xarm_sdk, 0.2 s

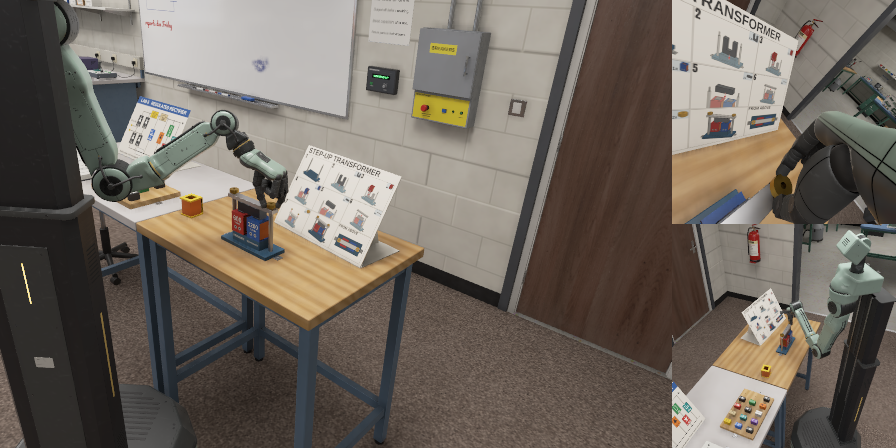R 173 -525 1054, -1 -5 -100, -21 -98 5, 10, tips 12 35 148, 23 74 150, 8 54 76, -14 51 68. Base. Camera -1127 -687 1569, 92 -2 -40, 0 -100 7
arm.set_servo_cartesian([172.8, -525.3, 1053.7, 177.3, 0.1, -12.2])
arm.set_gripper_position(72)
arm.move_thumb(11.6, 35.1, 147.9)
arm.move_index(23.0, 74.0, 149.8)
arm.move_middle(8.3, 54.0, 75.9)
arm.move_ring(-13.5, 50.8, 67.8)
base.move(0.0, 0.0, 0.0)

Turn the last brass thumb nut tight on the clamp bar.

arm.set_servo_cartesian([170.8, -524.8, 1054.5, 177.3, 0.1, -21.7])
arm.set_gripper_position(0)
arm.move_thumb(26.9, 65.2, 138.1)
arm.move_index(25.9, 48.2, 139.1)
arm.move_middle(8.3, 53.5, 76.1)
arm.move_ring(-13.5, 51.7, 66.9)
